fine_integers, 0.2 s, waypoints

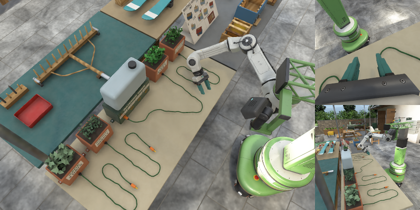R 695 -126 95, -58 39 -72, 55 84 1, 48. Base. Camera 758 749 1386, 14 -46 -88, -95 -30 0
69454,-12617,9547,-6817,-22934,-2856,4796,0,0,0

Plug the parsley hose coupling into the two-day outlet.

65015,-18164,7949,-2722,-23779,-1136,4796,-6,-5,-3
